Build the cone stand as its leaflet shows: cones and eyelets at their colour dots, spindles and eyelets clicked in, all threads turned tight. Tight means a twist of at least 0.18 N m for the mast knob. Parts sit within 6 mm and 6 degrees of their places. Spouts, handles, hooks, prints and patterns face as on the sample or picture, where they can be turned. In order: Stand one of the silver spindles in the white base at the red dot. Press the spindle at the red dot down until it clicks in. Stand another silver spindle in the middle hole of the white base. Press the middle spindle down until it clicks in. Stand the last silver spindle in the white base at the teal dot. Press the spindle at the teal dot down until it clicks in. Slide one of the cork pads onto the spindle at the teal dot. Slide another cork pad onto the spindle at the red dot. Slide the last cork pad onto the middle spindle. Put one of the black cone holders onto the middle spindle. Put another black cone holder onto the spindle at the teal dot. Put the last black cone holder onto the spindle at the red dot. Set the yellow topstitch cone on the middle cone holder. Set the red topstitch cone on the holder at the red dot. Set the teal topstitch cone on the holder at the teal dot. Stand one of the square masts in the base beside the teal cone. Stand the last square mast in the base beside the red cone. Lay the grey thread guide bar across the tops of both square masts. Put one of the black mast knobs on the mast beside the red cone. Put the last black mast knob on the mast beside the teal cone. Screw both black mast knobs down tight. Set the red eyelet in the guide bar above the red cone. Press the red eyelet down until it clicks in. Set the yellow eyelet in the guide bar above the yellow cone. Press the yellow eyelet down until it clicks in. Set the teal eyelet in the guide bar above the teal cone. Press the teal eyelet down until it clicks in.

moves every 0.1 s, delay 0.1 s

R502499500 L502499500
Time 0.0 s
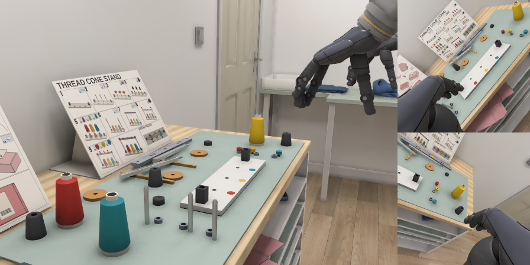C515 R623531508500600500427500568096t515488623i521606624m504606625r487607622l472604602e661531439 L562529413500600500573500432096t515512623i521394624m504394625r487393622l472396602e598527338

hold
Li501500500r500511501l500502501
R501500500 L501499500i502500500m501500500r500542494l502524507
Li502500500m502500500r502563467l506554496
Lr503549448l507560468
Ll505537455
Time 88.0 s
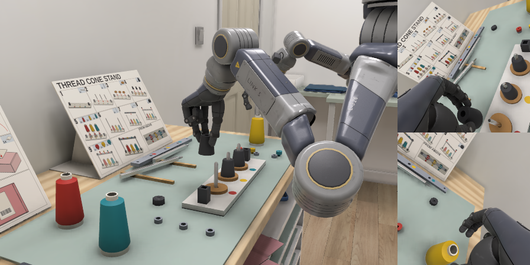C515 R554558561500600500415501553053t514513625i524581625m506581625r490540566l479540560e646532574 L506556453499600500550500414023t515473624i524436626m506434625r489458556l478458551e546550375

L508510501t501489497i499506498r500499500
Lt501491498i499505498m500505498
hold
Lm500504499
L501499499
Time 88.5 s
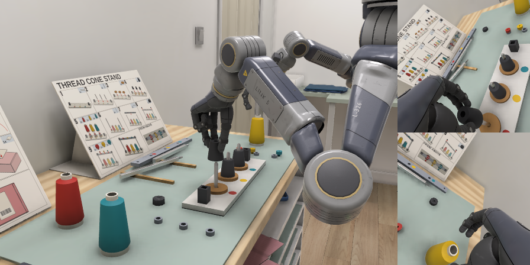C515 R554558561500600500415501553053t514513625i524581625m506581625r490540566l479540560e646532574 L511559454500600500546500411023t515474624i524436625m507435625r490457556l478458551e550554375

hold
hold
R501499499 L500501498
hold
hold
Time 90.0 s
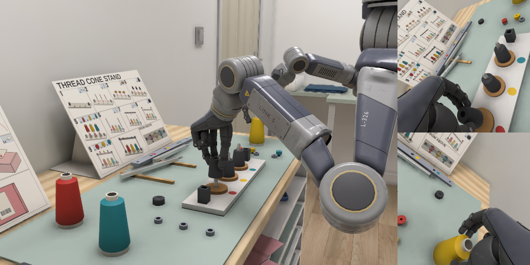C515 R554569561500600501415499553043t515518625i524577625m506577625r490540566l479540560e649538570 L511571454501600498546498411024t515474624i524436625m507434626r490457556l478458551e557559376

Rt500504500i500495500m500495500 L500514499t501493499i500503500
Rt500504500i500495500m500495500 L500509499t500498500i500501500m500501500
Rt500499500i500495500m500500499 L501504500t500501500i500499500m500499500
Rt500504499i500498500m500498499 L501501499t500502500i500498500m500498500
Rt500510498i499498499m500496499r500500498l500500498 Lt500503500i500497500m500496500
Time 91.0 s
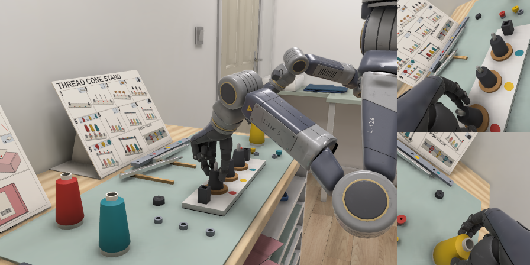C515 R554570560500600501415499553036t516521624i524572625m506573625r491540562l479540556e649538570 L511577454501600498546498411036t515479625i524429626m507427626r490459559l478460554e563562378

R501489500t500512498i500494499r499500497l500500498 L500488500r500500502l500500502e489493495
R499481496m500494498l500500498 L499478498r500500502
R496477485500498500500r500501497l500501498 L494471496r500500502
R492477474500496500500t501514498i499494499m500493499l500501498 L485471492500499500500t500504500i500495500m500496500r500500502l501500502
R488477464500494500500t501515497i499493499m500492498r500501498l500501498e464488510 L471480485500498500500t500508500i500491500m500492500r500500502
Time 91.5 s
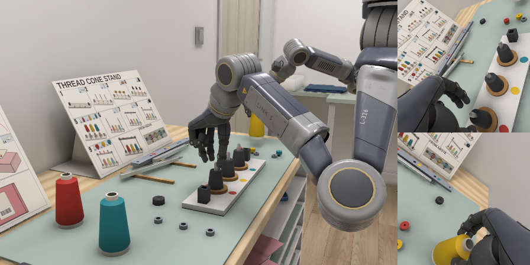C515 R552562557500600500414499551036t515521624i524571625m506573625r490541558l478541553e646536572 L509566453501600498547498412036t515479625i524428626m507427626r490459563l478460557e556557376

R486476458500493500500e456485509 L460489479501497500500r500500502
R486476456500493500500r499501499l500501499e451485505 L455493477501497500500l500500501
R486476455500492500500e449485500 L455494477500497501500r500501501
R486478455500492500500e448484496 L456493477500497501500l500501501
R486482454500493500500r500501499e448485491 L456493477500497501500
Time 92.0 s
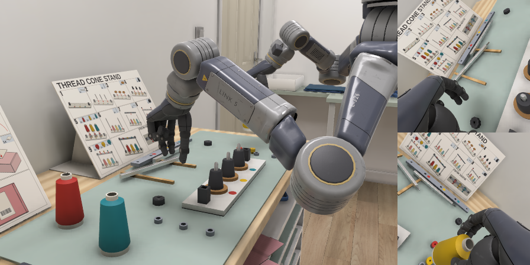C515 R543549534500600501408499539035t515522624i524571626m506573625r490542556l478542551e622528576 L486561442501600499551498414052t514487625i524420626m507419626r490460566l478460559e546548373

R485487453500492500500e449487485 L456493477500497501500
R484492452499492500500e453489481 L456493478500496501500
R484496452499492500500e456491477 L456493478501496501500
R485499452500492500500e459493474 L456493478500497501500
R485500452500492500500e462494472 L457493478500497501500
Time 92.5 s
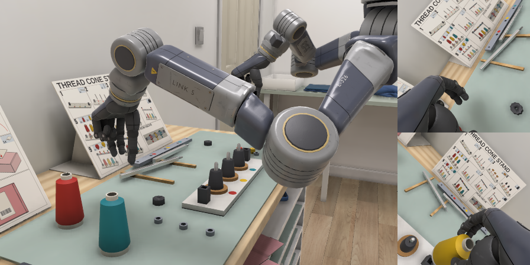C515 R533544508500600500403500525035t515522624i524571626m506573625r490543556l478542551e594521569 L460557431501600500557499418052t515487625i524420626m507419626r490460566l478461560e535537374

R485499452500492500500e465494470 L457493478500497501500
R485499452500492501500e468494468 L458494479500497501500
R485499452499492501500e472494467 L465496482500497501500
R486500454499492500500e476494468 L479503489
R488501461500493501500 L492507496
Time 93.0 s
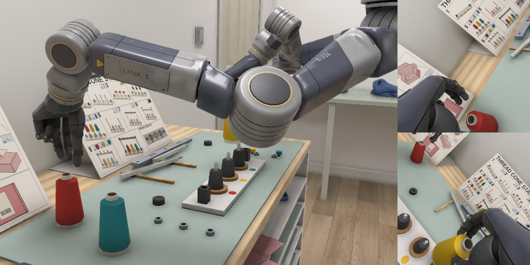C515 R523545481500600500401500510035t515522624i524571626m506572625r490543556l478542551e574517552 L437555420501600500561500420052t515487625i524420626m507419626r490460566l478461560e524524380

R494506478500496501500 L499505499
R499509493499498500500
hold
R502501502
R502499501500500501500
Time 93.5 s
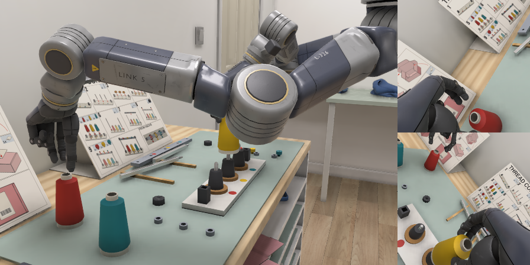C515 R520547472501600500400501504034t515522624i524571626m506572625r490543556l478542551e569517544 L436557420500600500561500420052t515487625i524420626m507419626r490460566l478461560e523523382

hold
R501499500
hold
hold
R502499502 L502499502
L502498503
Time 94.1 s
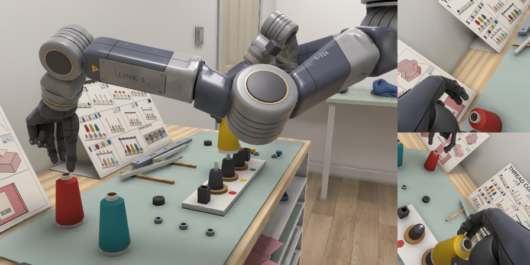C515 R520548473500600500400500504034t515522624i524571626m506572625r490543556l478542551e569517544 L436557420500600500561500421052t515487625i524420626m507419626r490460566l478461560e523523382

hold
R501500501
L502499500
hold
R502500501499500500500 L502504500
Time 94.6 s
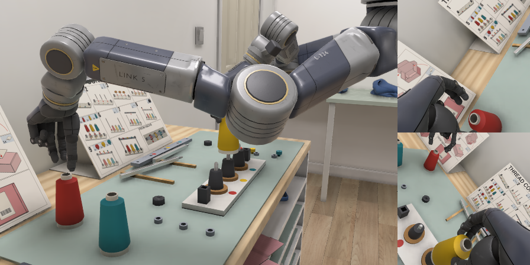C515 R520548473500600500400500504034t515522624i524571626m506572625r490543556l478542551e569518544 L436557420500600500561500420052t515487625i524420626m507419626r490460566l478461560e523524382

R502503501498500500500t502514497i498492498 L502512500500499500500
R501505501 L502517500
R501506501 L502519500
R501510501 L502518500
R502515500 L502515500
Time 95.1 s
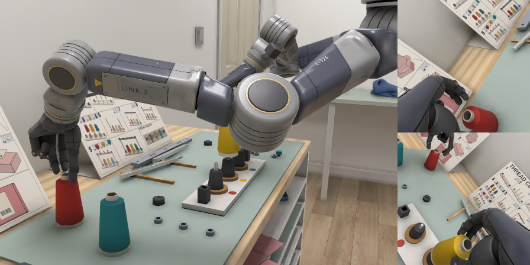C515 R520550473500600499400500504034t516522624i524571625m506572625r490543556l478542551e570519545 L436564420500600500561500421052t515487625i524420626m507419626r490460566l478461560e524527382

R502520500e505510504 L501511501t500495500i500506500m500506500
R502523501e505510502 L501506501
R501521501e505510502 Lt500495500i500506500m500506500
R501516501e504508501 L502500500t500495500i500506500m500506500
R501511500t500507499i499496499m500497499e503506501 L502499500i500507500m500506500
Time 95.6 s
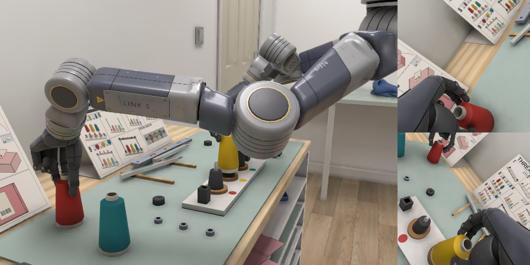C515 R520561473500600499400500504034t516522624i524571625m506571625r490543556l478542551e573525546 L436570420500600500561500421042t515482625i524425626m507425626r490460566l478461560e525530383

R501506500t499500500i500499500m500499500e502504501 Lt500500499i500507499m500502499
R502503500t500499500i500502500m500502500e501502501 Lt501495499i499502499m500503499
Rt500498500i500503500m500503500 Lt501488498i499503499m500504498r500500498l501499498
Rt500497500i500504500m500504500 Lt502482497i499505499m499506498r500500497
Rt500493500i500507500m500507500r500499502l500499501 Li499507499m499507498r500500497l501500497
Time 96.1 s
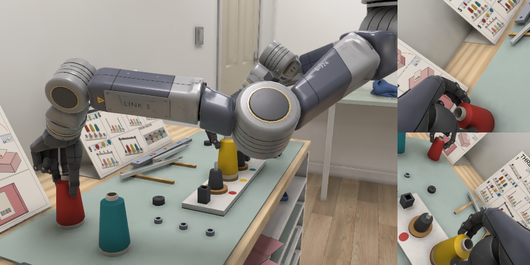C515 R520564473500600499400500504039t516520624i524574625m505574625r490543556l478542551e574526546 L436570420500600500561500421037t515481624i524429625m507429625r490460565l479461559e525530383

Rt500495500m501505500r500497503l501498505 Li499508498m500508498r500500497l501500497
Ri500503500r500498506l500499503 Lt501485497r500500497
Rt499499500r500499504l501499505 Lr500500497l500500498
Rl501499504 Lr500500497l500500498
Rr500500502
